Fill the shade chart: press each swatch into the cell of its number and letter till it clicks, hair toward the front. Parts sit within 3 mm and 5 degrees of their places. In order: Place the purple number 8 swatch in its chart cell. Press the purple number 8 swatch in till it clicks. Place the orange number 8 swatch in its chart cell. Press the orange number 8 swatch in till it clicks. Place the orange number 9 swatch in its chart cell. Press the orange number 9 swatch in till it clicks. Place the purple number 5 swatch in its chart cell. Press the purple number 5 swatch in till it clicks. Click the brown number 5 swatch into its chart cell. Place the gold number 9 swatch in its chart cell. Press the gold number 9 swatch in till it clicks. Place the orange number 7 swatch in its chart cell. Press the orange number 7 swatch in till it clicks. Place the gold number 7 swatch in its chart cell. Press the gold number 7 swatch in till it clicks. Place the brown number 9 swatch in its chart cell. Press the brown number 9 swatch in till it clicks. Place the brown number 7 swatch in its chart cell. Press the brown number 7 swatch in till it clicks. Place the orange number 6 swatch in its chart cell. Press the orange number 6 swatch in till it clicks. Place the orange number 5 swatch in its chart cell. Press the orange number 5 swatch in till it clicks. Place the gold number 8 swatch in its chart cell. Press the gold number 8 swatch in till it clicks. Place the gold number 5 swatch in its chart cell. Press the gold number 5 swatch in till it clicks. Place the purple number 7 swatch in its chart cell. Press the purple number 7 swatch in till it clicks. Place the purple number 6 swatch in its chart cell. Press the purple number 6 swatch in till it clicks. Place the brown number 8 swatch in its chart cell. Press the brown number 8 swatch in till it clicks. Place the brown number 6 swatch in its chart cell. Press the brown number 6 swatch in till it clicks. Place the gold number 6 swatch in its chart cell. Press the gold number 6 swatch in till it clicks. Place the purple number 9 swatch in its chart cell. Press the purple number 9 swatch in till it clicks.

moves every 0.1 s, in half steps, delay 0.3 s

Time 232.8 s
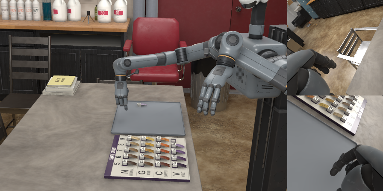C522 R483708753512597521495522403022t517520624i526573624m506544574r487540566e562644781 L558630551499600499555501584096t517513622i529394623m506393625r482393621e651625553

R540466590480486508500e530474530
R531470568484488509500e524480521
R521476548488492509500e516482516
R512484527494496506500
R505492510
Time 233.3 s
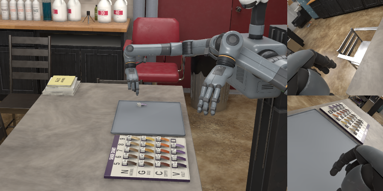C522 R495700785504600501511501401022t517520624i526573624m506544574r487540566e572637792 L558630551499600499555501584096t517513622i529394623m506393625r482393621e651625553

hold
hold
R500512500
R500524500
R500538500
